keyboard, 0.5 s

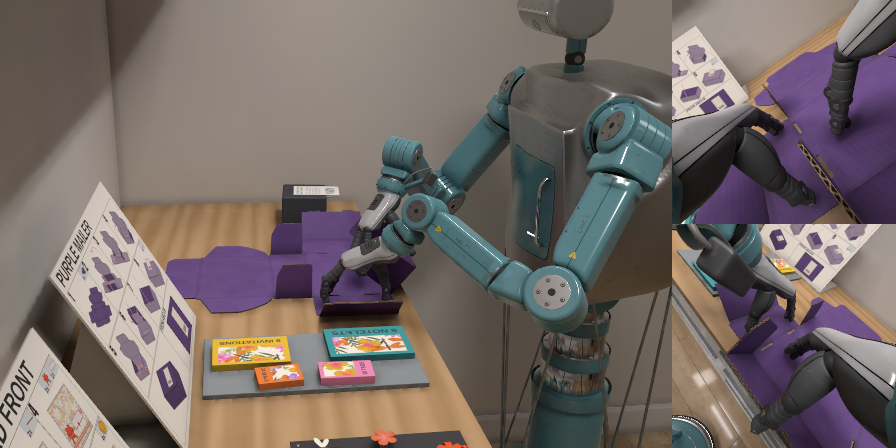R 115 579 1477, 28 95 -13, -86 19 -47, 96, tips 16 -13 123, 21 106 124, 4 106 125. L 52 610 1371, -6 98 21, 100 5 8, 96, tips 15 10 123, 21 -106 124, 4 -106 125. Base. Camera 627, 1 32 95, 100 -2 0

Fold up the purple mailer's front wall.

R> x9 thumb 0 2 0 L> x10 middle 0 -1 0
